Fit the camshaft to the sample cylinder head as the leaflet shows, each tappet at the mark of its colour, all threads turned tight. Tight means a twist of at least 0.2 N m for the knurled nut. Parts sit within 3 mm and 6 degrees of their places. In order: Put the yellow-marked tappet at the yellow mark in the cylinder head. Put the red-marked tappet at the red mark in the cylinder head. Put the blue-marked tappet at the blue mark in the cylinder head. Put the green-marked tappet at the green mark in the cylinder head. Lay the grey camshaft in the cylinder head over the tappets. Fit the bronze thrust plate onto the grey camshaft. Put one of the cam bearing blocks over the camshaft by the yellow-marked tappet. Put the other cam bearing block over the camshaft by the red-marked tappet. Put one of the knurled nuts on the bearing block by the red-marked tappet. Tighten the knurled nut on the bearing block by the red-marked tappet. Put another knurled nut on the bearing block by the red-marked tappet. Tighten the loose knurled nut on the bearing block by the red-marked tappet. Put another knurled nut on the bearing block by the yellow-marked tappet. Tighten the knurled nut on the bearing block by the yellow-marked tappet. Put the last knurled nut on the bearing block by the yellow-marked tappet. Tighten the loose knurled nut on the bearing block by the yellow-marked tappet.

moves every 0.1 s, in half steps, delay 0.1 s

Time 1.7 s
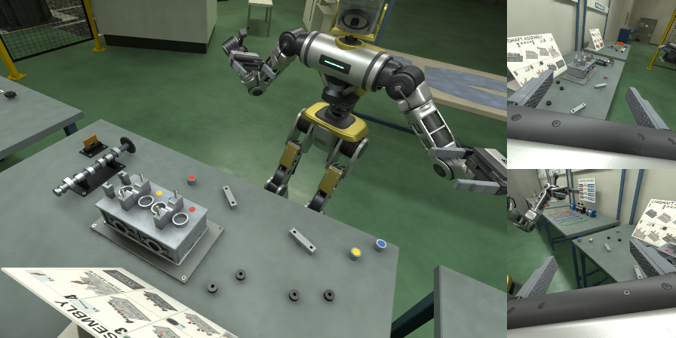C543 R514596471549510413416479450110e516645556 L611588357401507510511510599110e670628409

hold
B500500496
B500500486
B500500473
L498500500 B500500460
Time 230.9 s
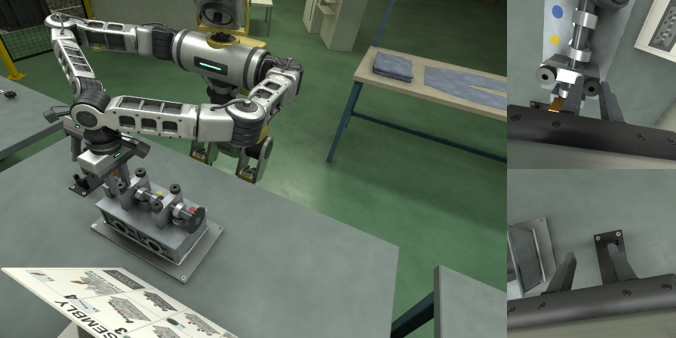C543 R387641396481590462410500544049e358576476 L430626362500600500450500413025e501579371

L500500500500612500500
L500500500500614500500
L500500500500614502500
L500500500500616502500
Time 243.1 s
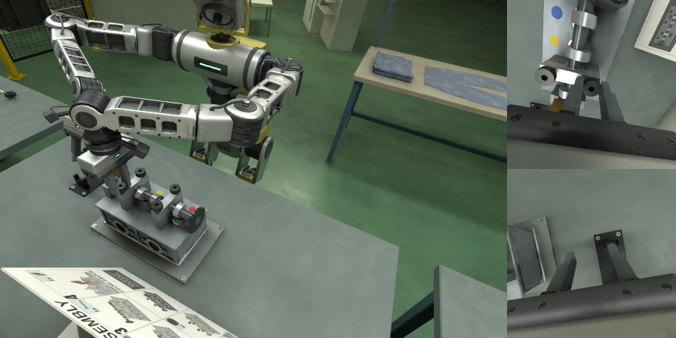C543 R387641396481590462410500544049e358576476 L430626362500600500449500414025e501579371

L500500500500610500500
L500500500500614500500
L500500500500614500500
L500500500500614502500
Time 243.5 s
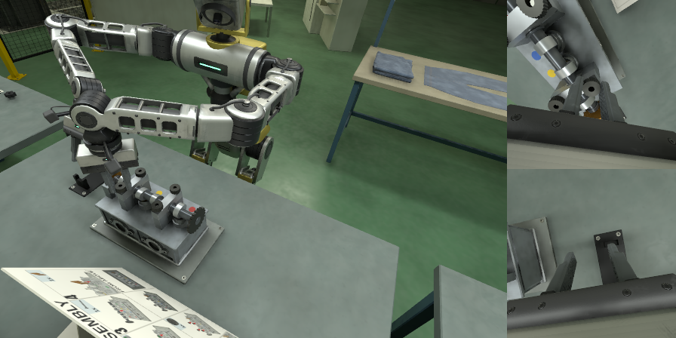C543 R387641396481590462410500544049e358576476 L430626362500600500402500479025e501579371

L500500500500616502500
L500500500500616500500
L500500500500614500500
L500500500501614502500
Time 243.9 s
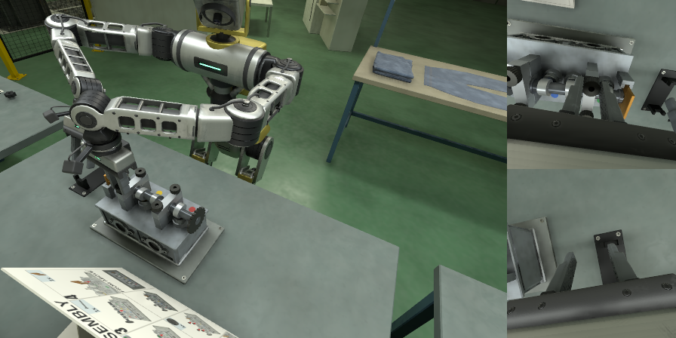C543 R387641396481590462410500544049e358576476 L430626362500600500422500562025e501579371

L502500500501614502500
L502500500500614500500
L502500500500616500500
L500500500500616500500
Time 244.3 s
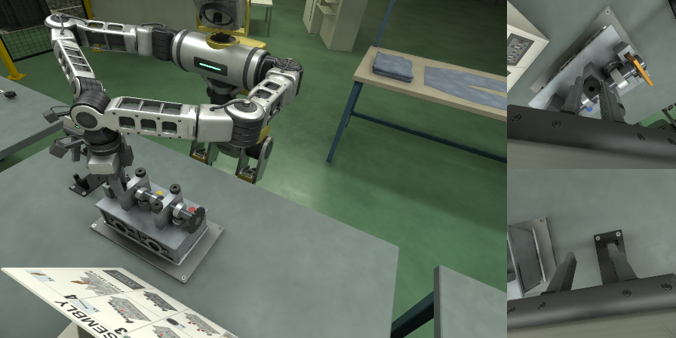C543 R387641396481591462410500544049e358576476 L430626362500600500497500600025e501579371

L500500498500614500500
L500500498500614500500
L502500499500614500500
L500500498500614500500
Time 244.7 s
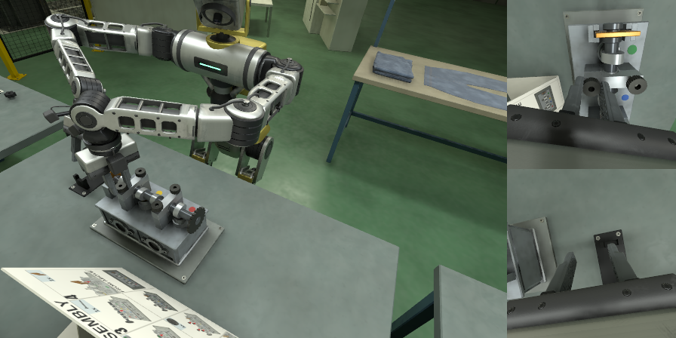C543 R387641396481590462410500544049e358576476 L430627362500600500575500566025e501579371

L500500498502616500500
L500500498501616502500
L500500498500614502500
L500500498500614502500
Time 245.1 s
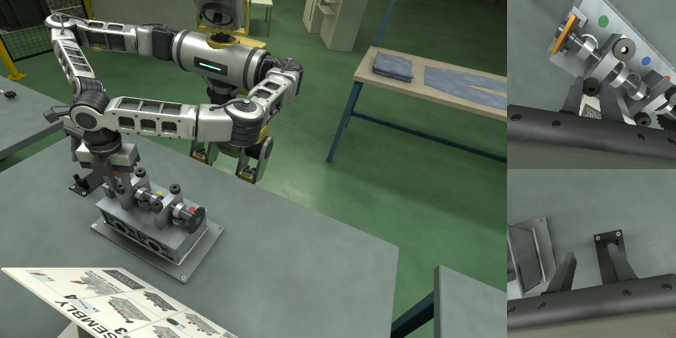C543 R387641396481590462410500544049e358576476 L430627362500600500599500483025e501579371

L500500498500612502500
L500500498500592502500
L500500498500568502511
L500500498500538500500
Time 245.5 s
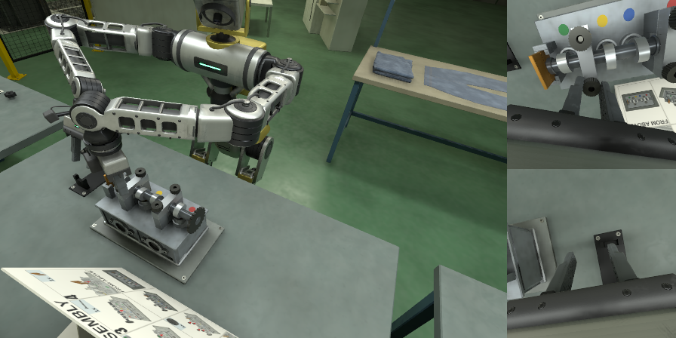C543 R387641396481590462410500544049e358576476 L430627362500600500556500417025e501579371

L500500500
L500500502500502500500
L500500502500494500500
L500500500500458500500
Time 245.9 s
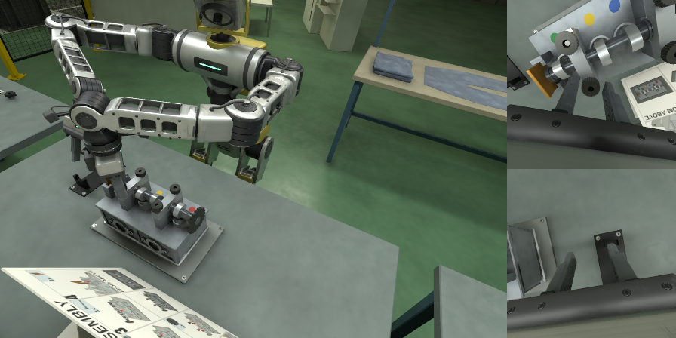C543 R387641396481590462410500544049e358576476 L430627362500600500541500409036e501579371

L500500500500420500500
L500500500500398500500
L500500500500388500500
L500500500500386500500
